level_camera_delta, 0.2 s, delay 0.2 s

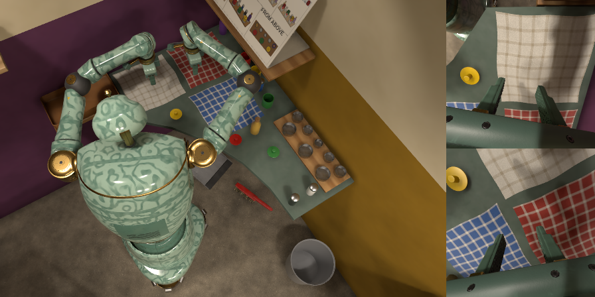R -85 1312 966, -1 100 0, -31 -1 95, 51. L -260 1316 913, 0 100 0, -31 0 95, 51. Base. Camera 1451, 3 91 41, 100 -3 0

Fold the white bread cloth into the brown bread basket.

R452529519500490500500 L459529505500490500500 B500500500
